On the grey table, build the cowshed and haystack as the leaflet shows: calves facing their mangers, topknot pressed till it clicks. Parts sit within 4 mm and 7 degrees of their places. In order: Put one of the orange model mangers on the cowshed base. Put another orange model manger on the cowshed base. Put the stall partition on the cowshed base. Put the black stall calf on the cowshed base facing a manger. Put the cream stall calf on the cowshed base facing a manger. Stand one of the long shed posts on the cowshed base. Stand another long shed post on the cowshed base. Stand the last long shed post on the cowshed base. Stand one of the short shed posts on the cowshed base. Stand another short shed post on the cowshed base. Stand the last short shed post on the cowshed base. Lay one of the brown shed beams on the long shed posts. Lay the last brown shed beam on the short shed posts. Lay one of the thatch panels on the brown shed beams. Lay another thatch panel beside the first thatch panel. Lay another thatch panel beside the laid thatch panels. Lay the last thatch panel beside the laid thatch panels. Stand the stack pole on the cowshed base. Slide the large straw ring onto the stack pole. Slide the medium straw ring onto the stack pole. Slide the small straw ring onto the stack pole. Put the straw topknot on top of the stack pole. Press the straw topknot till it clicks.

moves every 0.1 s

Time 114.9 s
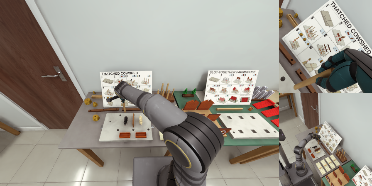C542 R471618359500600502478498598006t513530604i520549605m505548605e527551272

R458530503
R478527502501495500500
R493518501
hold
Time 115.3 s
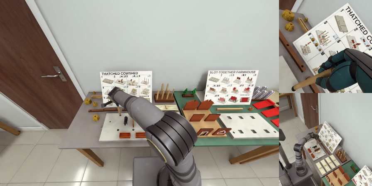C542 R463627360500600503473497596006t513530604i520549605m505548605e517554275

R501503500500500501500
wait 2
R501499501
hold
R502500500
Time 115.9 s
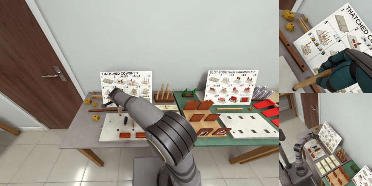C542 R463627360500600503473497596006t513530604i520549605m505548605e517554275

R503501500
R503503500
R502504500
R501506500
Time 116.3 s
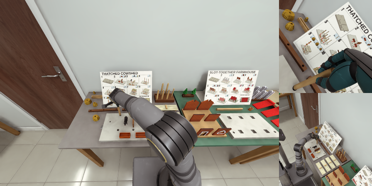C542 R463628360500600503473497596006t513530604i520549605m505548605e517554275

R501507500
R501507500
R501507501
R501507501
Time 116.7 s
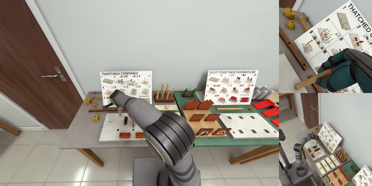C542 R463630359500600503473497596006t513530604i520549605m505548605e517555275

R500507501
R500507501499500499500
R500506501
R501504501
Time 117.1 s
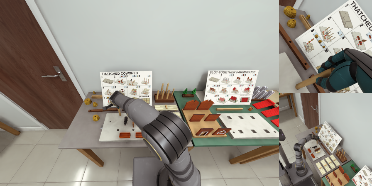C542 R463633360500600502473498596006t513530604i520549605m505548605e515556276

hold
R501501500
hold
hold
Rm500495498
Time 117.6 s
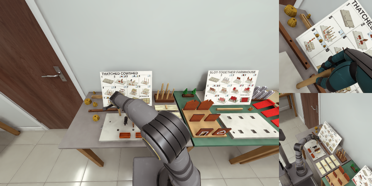C542 R463634360501600502473498596006t513530604i520549605m505548605e515556276

Rt500505498i499497499m500498499
R501500501t500499500i500501500m500501500
hold
R501499501t500499500i500502500m500502500
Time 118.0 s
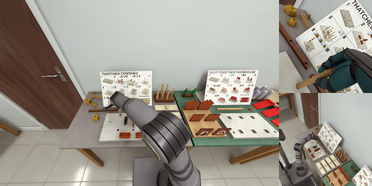C542 R463634360501600502473498596009t513528604i520550605m505549605e515556276

R501498500t500498500i500502500m500502500
R501496500t500497500i500503500m500504500
R501490500t500492500i500507500m500508500
R501484500t500493500
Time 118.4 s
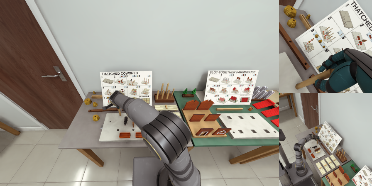C542 R463632360501600502473498596019t513523604i520555605m505555605e515555276

R501472500
R501461501m501503500
R501449501m501501500
R505445503500501500500i500501500m501501500
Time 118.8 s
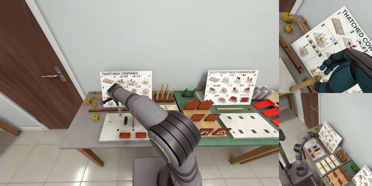C542 R463619360501600502473498596026t513520604i520558605m505558605e519554274

R523457514500504500500
R542475527500507500500
R558491537499509500500
R565499541499511501500
